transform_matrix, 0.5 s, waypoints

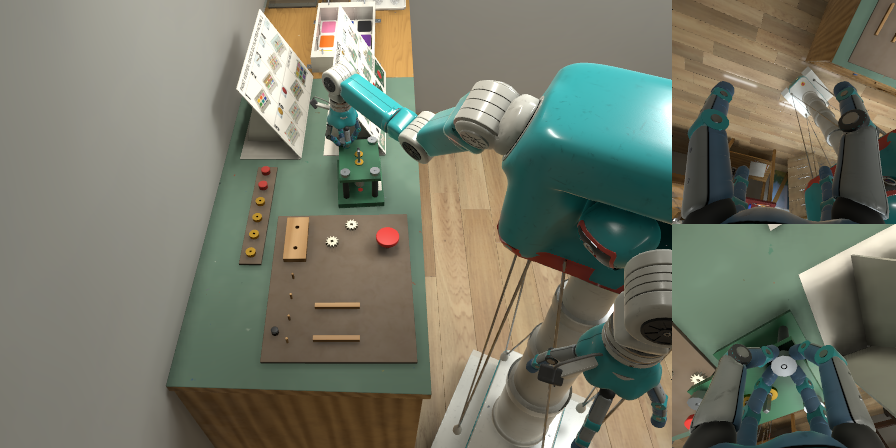R -223 -719 117, -1 1 -100, -71 70 1, 20, tips 0 -17 122, 17 0 122, 0 17 123, -17 0 122. L 418 -7 507, 0 0 -100, 0 -100 0, 126, tips 0 73 123, 73 0 123, 0 -73 123, -73 0 123. Base. Camera 782 -120 1165, -53 -35 -77, -48 87 -6
right matrix: -0.702 -0.712 -0.009 -0.223 -0.712 0.702 0.005 -0.719 0.003 0.010 -1.000 0.117; gripper: 0.020; thumb: 0.000 -0.017 0.122; index: 0.017 0.000 0.122; middle: 0.000 0.017 0.123; ring: -0.017 0.000 0.122
left matrix: 1.000 0.000 -0.001 0.418 0.000 -1.000 0.000 -0.007 -0.001 0.000 -1.000 0.507; gripper: 0.126; thumb: 0.000 0.073 0.123; index: 0.073 0.000 0.123; middle: 0.000 -0.073 0.123; ring: -0.073 0.000 0.123
base: 0.000 0.000 0.000

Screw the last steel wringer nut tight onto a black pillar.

right matrix: -0.701 -0.713 -0.010 -0.222 -0.713 0.701 0.007 -0.719 0.002 0.012 -1.000 0.121; gripper: 0.008
